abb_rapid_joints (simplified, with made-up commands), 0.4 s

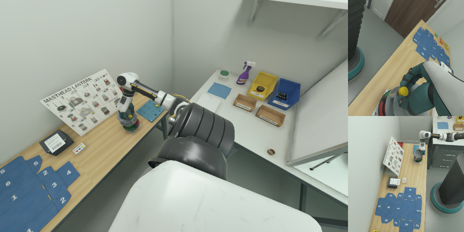R joints 17 42 92 79 -97 -69, 425 -366 973, 0 0 -100, 20 98 0, 19, tips 15 29 123, 24 63 125, 5 63 125, -10 43 56, -22 42 51. Torso joints 460. Base. Head -69 54. Camera 17 -74 1553, 22 -55 -81, -93 -37 0
MoveAbsJ [17.2,42.4,92.1,78.8,-97.5,-68.7], v10, fine, tool0;
g_MoveTo 18.8;
Set_thumb [15.1,29.2,123.5];
Set_index [23.9,62.8,124.8];
Set_middle [5.5,63.2,124.7];
Set_ring [-9.9,42.8,56.1];
Set_little [-21.9,41.8,50.8];
Set_torso [460.4];
Set_base [0.0,0.0,0.0];
Set_head [-68.5,53.9];

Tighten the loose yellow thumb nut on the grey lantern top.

MoveAbsJ [8.8,47.5,100.3,78.4,-82.9,-51.9], v100, fine, tool0;
g_MoveTo 0.5;
Set_thumb [22.1,77.0,96.5];
Set_index [20.1,38.4,114.3];
Set_middle [4.8,39.7,112.1];
Set_ring [-9.8,40.9,61.1];
Set_little [-21.3,39.6,54.8];
Set_head [-68.5,53.8];
